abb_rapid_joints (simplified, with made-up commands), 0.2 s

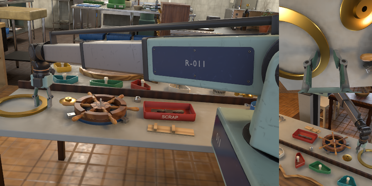R joints 42 80 247 251 0 -80 49, 751 -630 22, 0 0 -100, -100 2 0, 44. Torso joints 666. Base. Camera 288 393 500, 5 -93 -36, -100 -7 7
MoveAbsJ [42.0,79.9,247.0,250.5,0.3,-79.9,49.3], v10, fine, tool0;
g_MoveTo 44.2;
Set_torso [666.4];
Set_base [0.0,0.0,0.0];

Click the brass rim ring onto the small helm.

MoveAbsJ [41.9,79.9,246.8,250.4,-0.2,-79.8,49.5], v10, fine, tool0;
g_MoveTo 10.1;
Set_base [-0.1,0.0,0.0];
